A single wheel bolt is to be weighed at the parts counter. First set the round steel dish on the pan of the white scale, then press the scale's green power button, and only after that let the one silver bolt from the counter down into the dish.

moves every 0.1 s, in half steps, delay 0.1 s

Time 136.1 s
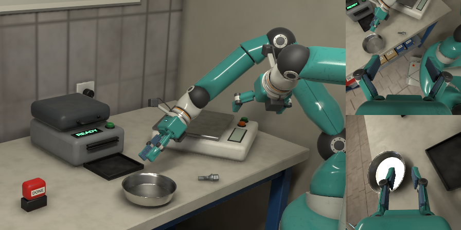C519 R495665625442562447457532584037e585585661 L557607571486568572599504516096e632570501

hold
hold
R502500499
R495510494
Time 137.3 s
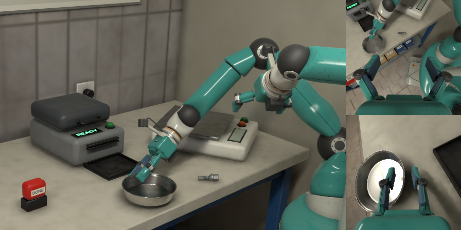C519 R488678617443561446457533584037e573593659 L557607571485568572599504516096e632570501

R499500498
hold
R503498500500500500463
hold
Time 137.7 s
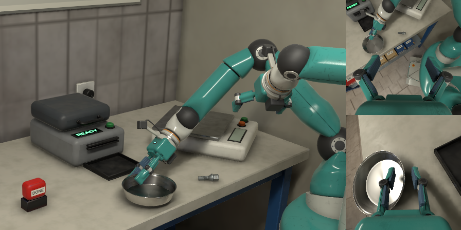C519 R488679617442561446457533584036e573593658 L557607571486568572599504516096e632570501

R500498500
hold
hold
hold
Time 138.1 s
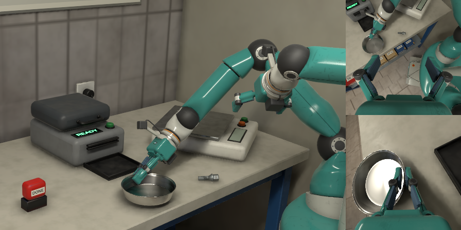C519 R488679617443561446457533584006e573593658 L557607571486568572599504516096e632570501

hold
hold
hold
hold
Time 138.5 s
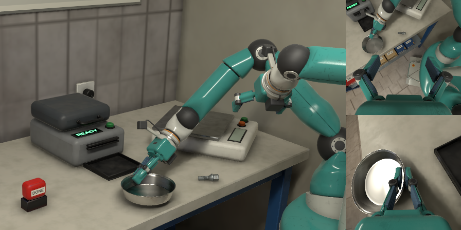C519 R488679617442561446457533584006e573593658 L557607571486568572599504516096e632570501

R500482500
R500464500
R503438500
R505420504
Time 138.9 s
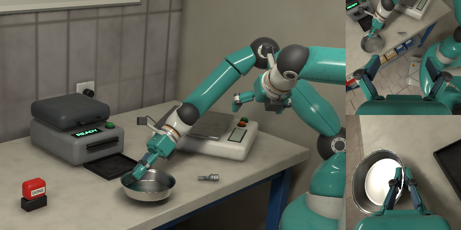C519 R488673617442562446457533584006e576590658 L557607571486568572599504516096e632570501

R509406516498504501500
R514406532498510501500
R524422557499514498500
R534442577499520498500
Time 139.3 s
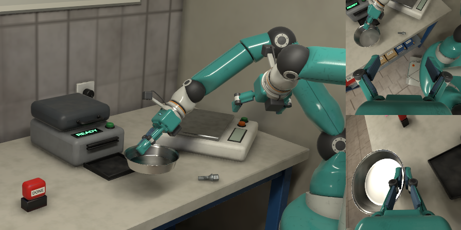C519 R490656622439561449460532586006e585583658 L557607571486568572599504516096e632570501

R539468591497524500500
R541488597497524500500
R542496598499524498500
R543498600499524498500
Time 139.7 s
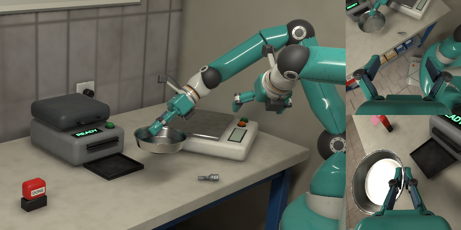C519 R499650644431561461478533592006e601577663 L557607571486568572599503516096e632570501

R543500600499524498500
R543500600500524500500
R543500600500524500500
R543500600499524498500
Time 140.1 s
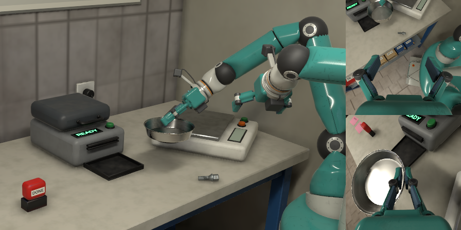C519 R509651666425561474494533594006e611575666 L557607571486568572599504516096e632570501

R543498600499524498500
R543498600500524500500
R543500600500526500500
R543500600500526500500
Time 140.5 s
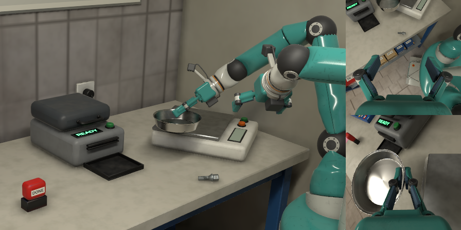C519 R517651685422561486509533594005e615575666 L557607571486568572599504516096e632570501

R543498600499524498500
R543498600499524498500
R543500600500524500500
R543500600498524501500
